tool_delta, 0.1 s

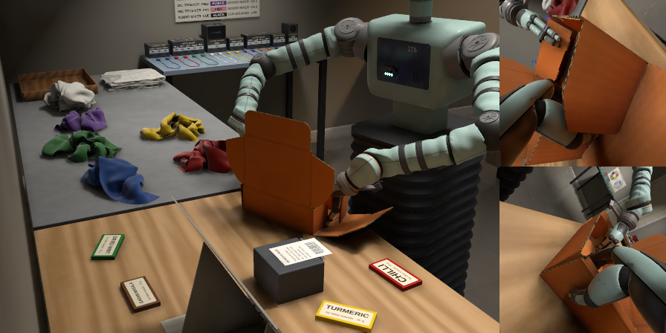R 45 640 1495, -4 97 -24, 74 -13 -66, 49, tips 13 30 104, 19 100 99, 5 83 103. L 174 670 1303, -27 94 -23, 75 5 -66, 0, tips 12 -23 104, 17 -33 102, 4 -32 101. Base. Camera 686, -1 37 93, 100 2 0

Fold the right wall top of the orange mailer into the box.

R497500501500497501499t500501500i500501499m500499500 L501501505500500500500t503474490i497514491m502512490 B500500500
